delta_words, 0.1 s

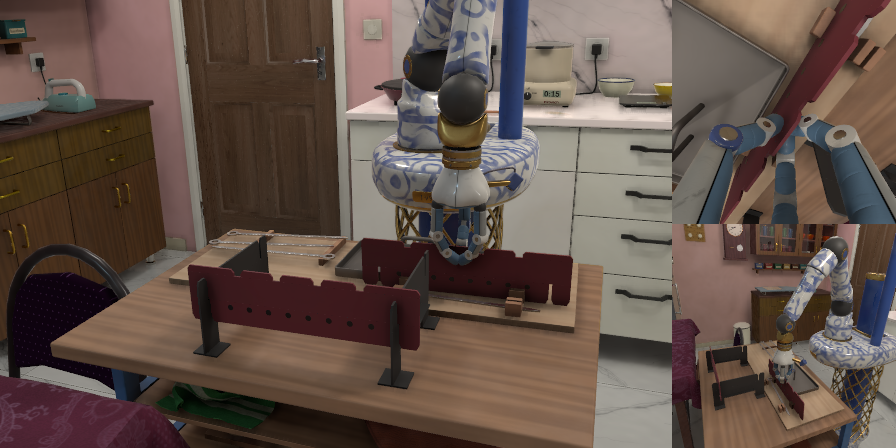R 185 400 1013, 0 100 0, -34 0 -94, 0, tips 0 -9 147, 6 5 146, -5 5 146. Base. Camera 482, -1 32 95, 100 4 0

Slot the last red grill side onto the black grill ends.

R up 5 near 1 open 30t500527482i472482475m528482474
